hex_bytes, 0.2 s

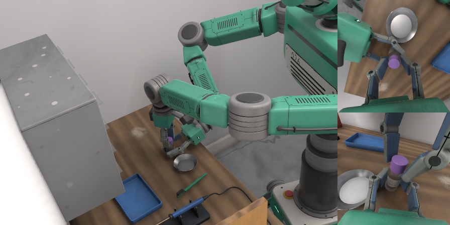R -122 906 945, -84 31 -44, -46 0 89, 23. L -115 860 950, 0 100 0, -34 0 -94, 32. Camera 1695, -8 61 79, 99 13 0

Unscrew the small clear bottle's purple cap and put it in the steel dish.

800800800800800800FFF8068068017FF809802FEF
